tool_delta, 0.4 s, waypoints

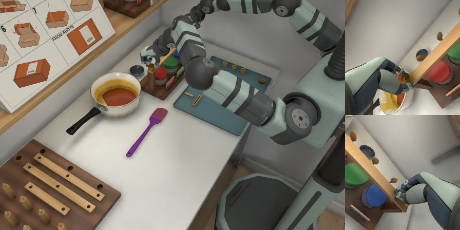R 72 824 1176, 0 100 1, -86 -1 52, 0, tips 13 37 104, 20 41 105, 6 40 104, -8 36 47. L -57 821 964, -1 100 -1, 86 0 -51, 13, tips 13 -21 105, 13 -55 105, 6 -37 59, -8 -35 52. Base. Camera 971, 3 76 65, 100 -3 0

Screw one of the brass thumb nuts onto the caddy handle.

R500498507501500500500t501512495i498494498m498495497r500499500 L500499500500500500487t495487498i504511497m500500500r500500500 B500500500
